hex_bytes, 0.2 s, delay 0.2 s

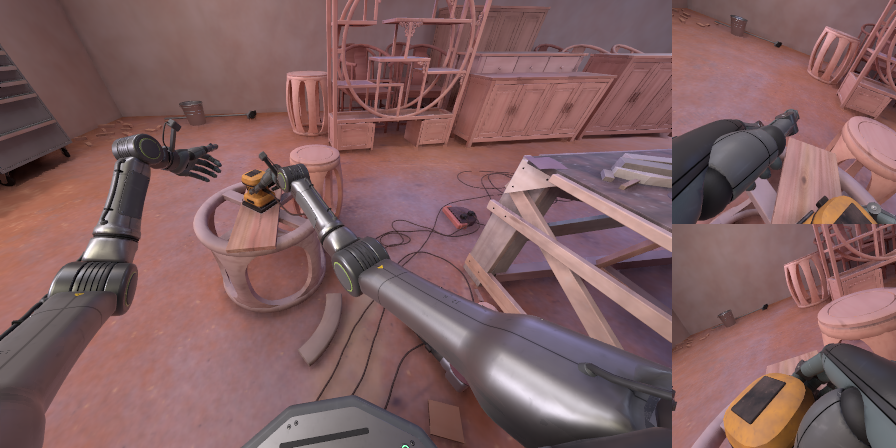R -288 415 736, -81 56 16, 18 -2 98, 64, tips 17 14 148, 25 97 149, 5 95 149, -14 97 145, -33 93 130. L -386 353 716, 69 64 33, 53 -14 -84, 0, tips 76 -114 94, 27 -96 125, 5 -101 132, -16 -94 126, -38 -83 109. Camera 899, 0 63 77, 100 0 0

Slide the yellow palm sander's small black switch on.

7FA80080680880680A9108008008008008008008008008008008008008008008008A57ED946800800800FFF800800800800800800800800800800800800800800800
